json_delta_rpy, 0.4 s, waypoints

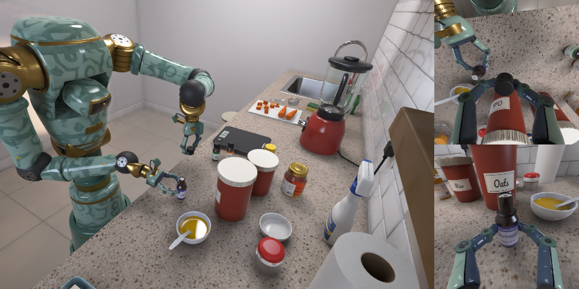R 375 21 49, 95 19 -23, 19 -98 0, 19, tips 0 -14 94, 0 16 96. L 368 87 140, 0 0 -100, 16 99 0, 14, tips 0 10 95, 0 -15 95. Camera 664 -379 520, -35 76 -54, 88 47 9

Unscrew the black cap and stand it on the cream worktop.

{"right": {"position": {"x": 0.0, "y": -1.2, "z": -14.1}, "grip": 0.06, "thumb": {"thumb_x": 0.0, "thumb_y": 31.0, "thumb_z": -22.5}, "index": {"index_x": 0.0, "index_y": -41.6, "index_z": -46.7}}, "left": {"position": {"x": -8.6, "y": 40.1, "z": -77.3}, "rotation": {"roll": -0.2, "pitch": 0.1, "yaw": -16.2}, "grip": 0.00, "thumb": {"thumb_x": 0.0, "thumb_y": -30.0, "thumb_z": -23.0}, "index": {"index_x": 0.0, "index_y": 40.9, "index_z": -47.5}}}
